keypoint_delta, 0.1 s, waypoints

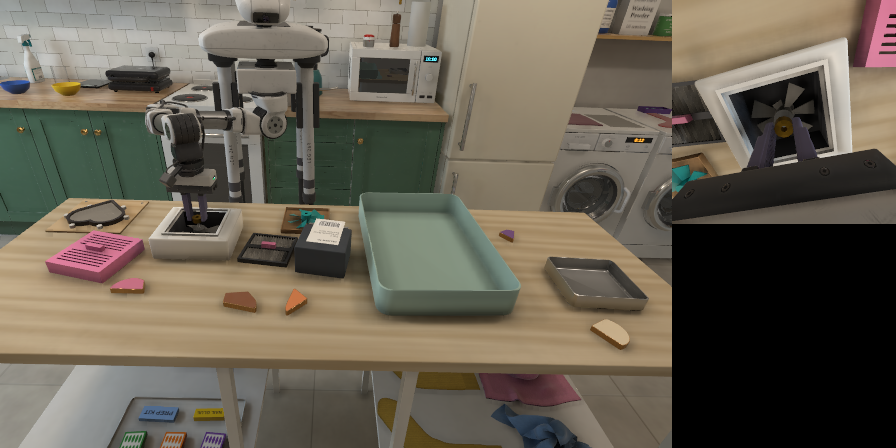R -338 487 875, -1 100 0, -100 -1 2, 24. Base. Camera 567, 2 50 87, 100 -3 0

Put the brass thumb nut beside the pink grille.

R486483503476501501524501500
